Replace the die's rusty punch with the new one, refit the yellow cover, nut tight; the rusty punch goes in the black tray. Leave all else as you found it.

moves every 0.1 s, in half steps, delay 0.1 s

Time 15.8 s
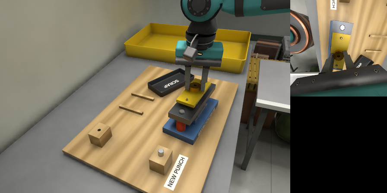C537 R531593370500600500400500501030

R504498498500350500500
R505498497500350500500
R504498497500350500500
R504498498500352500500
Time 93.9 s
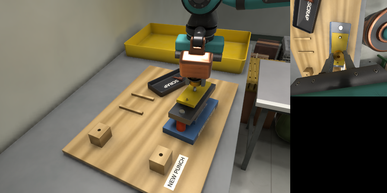C537 R531589370500600500596500473030

R502506499
R501508498
R501510498
R502510499
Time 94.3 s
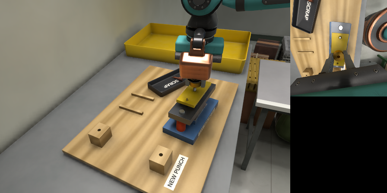C537 R531590370500600500596500473030

R502510499
R502510499
R502510499
R502510499
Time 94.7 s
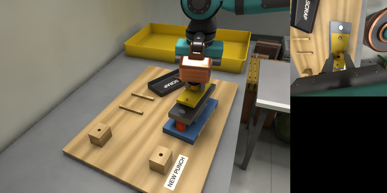C537 R531592370500600500596500473030

R502508499
R502496499
hold
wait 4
R502496499500524500500
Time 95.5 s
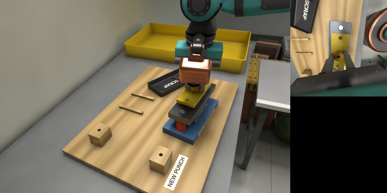C537 R531592370500600500596500473030

R502496499500554500500
R502498499500592500500
R502498499500620500500
R502498499500638500500
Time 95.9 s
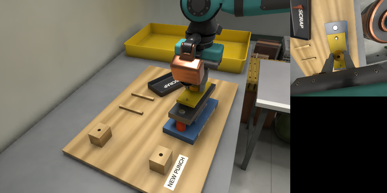C537 R531593370500600500579500439030

R502498499500646500500
R501498499500648500500
R501498498500650500500
R503498499500652500500
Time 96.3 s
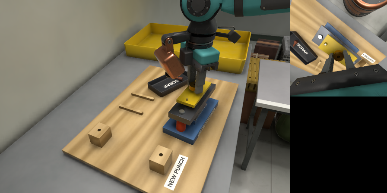C537 R531593370500600500514500401030

R502498498500652500500
R502498498500652500500
R502498499500652500500
R502498499500652500500
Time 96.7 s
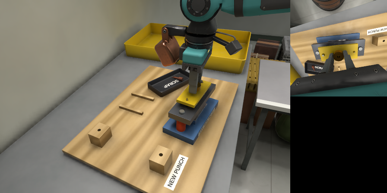C537 R531593370500600500438500421030

R502498499500652500500
R501498498500652500500
R501498498500652500500
R501498498500652500500
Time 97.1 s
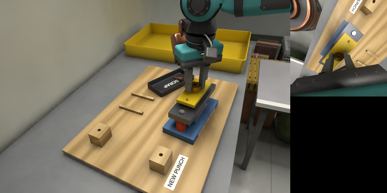C537 R531593370500600500400500490030

R502498498500652500500
R502498498500652500500
R501498497500652500500
R501498497500652500500
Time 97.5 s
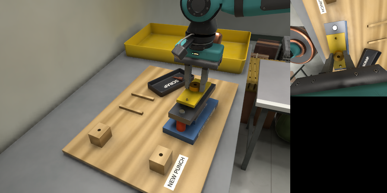C537 R531593370500600500424500565030

R502498499500652500500
R501498498500652500500
R501498498500644500500
R501498498500606500500
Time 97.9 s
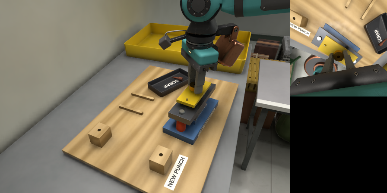C537 R531593370500600500493500600030

R500498498500564500500
hold
hold
hold
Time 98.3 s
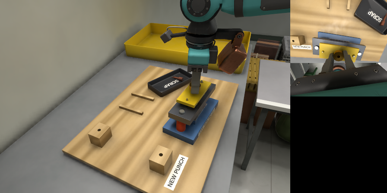C537 R531593370500600500521500598030

hold
R502498500
hold
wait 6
R502498500500500500510
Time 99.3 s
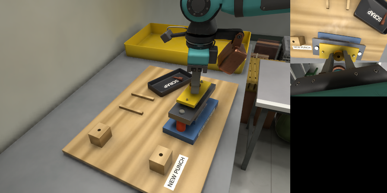C537 R531593370500600500521500598030

hold
hold
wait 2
R502498500500484500500
R502498498500460502500
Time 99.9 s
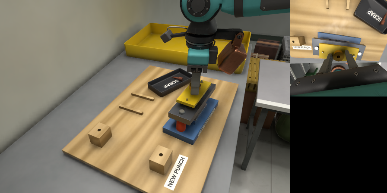C537 R531593370500600500521500598040

R502498498500426502500
R502496498500394500500
R502496500500372500500
R500498500500360500500
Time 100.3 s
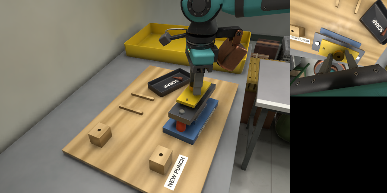C537 R531593370500600500482500598040

R502498501500354500500
R503498499500352500500
R503498500500350500500
R501498499500350500500
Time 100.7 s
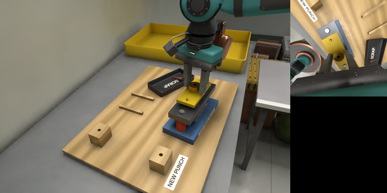C537 R531593370500600500419500559040

R502498499500350500500
R502498499500352500500
R502496500500352502500
R502496500500352502500
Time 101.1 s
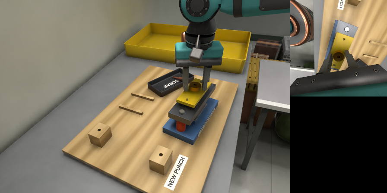C537 R531593370501600500401501484040

R502496499499350502500
R503498499500350500500
R501498498500350500500
R502498499500350500500
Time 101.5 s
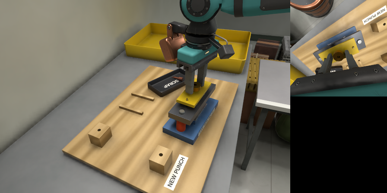C537 R531593370500600500442500418040

R502498499500352500500
R502498499500352500500
R502498500500352500500
R502498500500350500500
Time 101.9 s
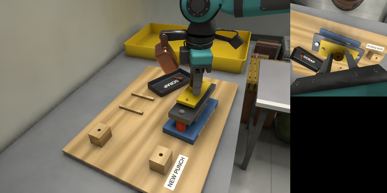C537 R531593370500600501517501402040

R502498501500350500500
R502498501500350500500
R503498500500350500500
R502498499500350500500
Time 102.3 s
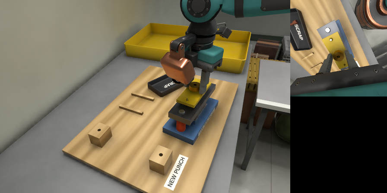C537 R531593370500600501582501443040

R502496499500352500500
R502496499499352498500
R502496500500352498500
R502498500500350500500
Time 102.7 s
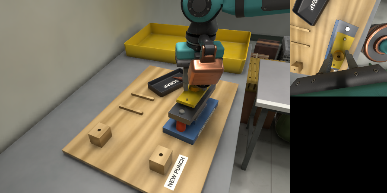C537 R531593370500600500598500519040

R502498501500378500500
R503498499500420500500
R501498498
hold
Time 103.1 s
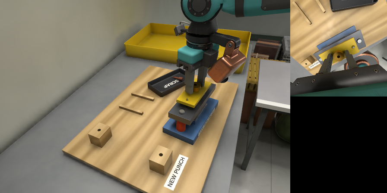C537 R531593370500600500570500571040

hold
hold
R503498500500500500486
hold
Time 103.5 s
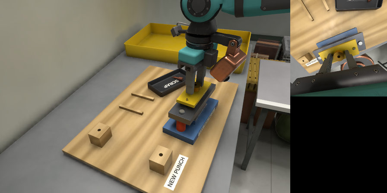C537 R531593370500600500567500574040

hold
R501498499
hold
R501498499500516500495
R501498499500540500500
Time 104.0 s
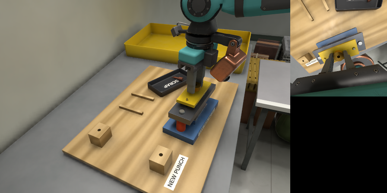C537 R531593370500600500568500573030

R501498499500574500500
R501498499500606500500
R501498498500628500500
R501498498500640500500
